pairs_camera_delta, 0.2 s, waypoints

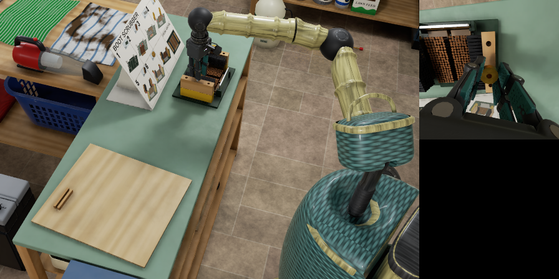R -44 -257 1933, -5 67 74, -61 57 -55, 25. Camera 1417, 5 -66 -75

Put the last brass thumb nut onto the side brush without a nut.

position x=+0 y=+4 z=+4 rotation rx=-0.1 ry=+0.0 rz=+0.0 grip=-24
